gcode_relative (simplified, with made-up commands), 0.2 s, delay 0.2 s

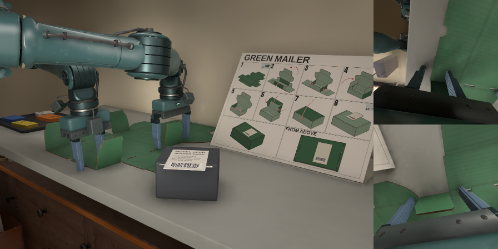R 597 -136 882, 4 1 -100, -100 -1 -4, 110. L 339 -108 874, 7 -1 -100, 100 1 7, 50. Base. Camera -121 -818 1159, 73 64 -23, 66 -75 0

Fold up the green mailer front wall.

T1 G91 G1 X-7.4 Y-0.8 Z-2.1
T2 G91 G1 X6.8 Y0.8 Z1.7 A0.0 B0.0 C0.0 S50.2
